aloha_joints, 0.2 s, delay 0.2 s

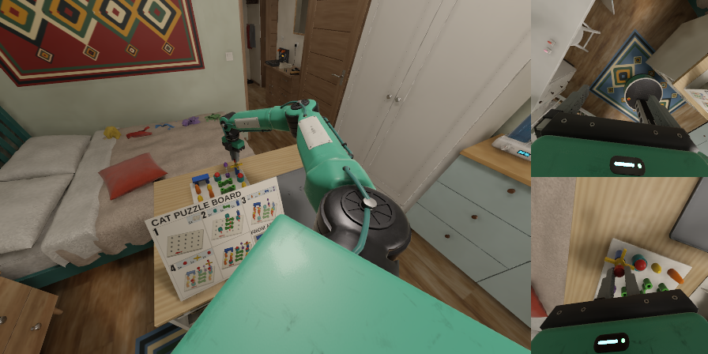R joints 89 57 -110 59 -79 71 -89, 663 -592 124, 1 1 -100, -100 1 -1, 19. L joints 141 67 -125 99 110 -100 28, 519 460 447, 0 0 -100, 0 -100 0, 110. Torso joints 736. Base. Head -55 43. Camera 103 -68 695, 42 -60 -68, -82 -57 0
[2.468, 1.177, -2.183, 1.732, 1.917, -1.751, 0.485, 1.00, 1.546, 0.993, -1.915, 1.022, -1.379, 1.243, -1.557, 0.17, 0.736, 0.000, 0.000, 0.000, -0.961, 0.751]

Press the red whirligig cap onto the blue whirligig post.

[2.468, 1.176, -2.184, 1.731, 1.917, -1.750, 0.484, 1.00, 1.544, 0.994, -1.914, 1.021, -1.379, 1.241, -1.561, 0.00, 0.736, 0.000, 0.000, 0.000, -0.961, 0.751]
